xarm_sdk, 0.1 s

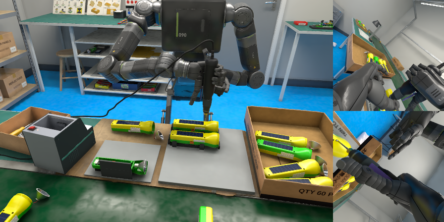R 463 122 986, 71 70 -5, -70 71 -11, 13, tips 123 6 25, 20 37 83, 5 31 82, -13 38 82, -27 34 81. L 342 106 916, 96 -27 -5, -27 -96 1, 54, tips 15 1 124, 15 -94 125, 6 -43 74, -9 -40 66, -21 -39 59. Camera 1252 2 1322, -86 -9 -50, -10 99 1
right.set_servo_cartesian([462.7, 121.9, 985.6, -116.7, 83.2, -72.1])
right.set_gripper_position(117)
right.move_thumb(122.5, 5.7, 25.3)
right.move_index(20.0, 36.6, 82.8)
right.move_middle(5.3, 31.3, 81.9)
right.move_ring(-13.3, 37.8, 82.0)
right.move_little(-26.8, 34.2, 81.5)
left.set_servo_cartesian([342.3, 105.6, 915.9, 173.8, -87.2, -9.7])
left.set_gripper_position(480)
left.move_thumb(14.9, 0.7, 124.2)
left.move_index(14.6, -93.9, 125.3)
left.move_middle(5.8, -43.1, 73.9)
left.move_ring(-9.4, -39.5, 66.1)
left.move_little(-21.0, -39.2, 59.3)

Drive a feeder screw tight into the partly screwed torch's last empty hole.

right.set_servo_cartesian([463.1, 121.7, 986.1, -116.4, 83.1, -71.9])
right.set_gripper_position(103)
right.move_thumb(122.5, 5.8, 25.7)
right.move_index(19.9, 35.1, 76.7)
right.move_middle(5.3, 29.8, 77.0)
right.move_ring(-13.8, 39.2, 76.9)
right.move_little(-27.4, 32.1, 76.9)
left.set_servo_cartesian([342.7, 105.6, 916.0, 175.2, -87.2, -11.0])
left.set_gripper_position(481)
left.move_thumb(14.7, 1.0, 123.9)
left.move_index(14.6, -94.3, 125.2)
left.move_middle(5.8, -43.1, 73.5)
left.move_ring(-9.5, -39.6, 66.3)
left.move_little(-21.6, -39.2, 59.2)
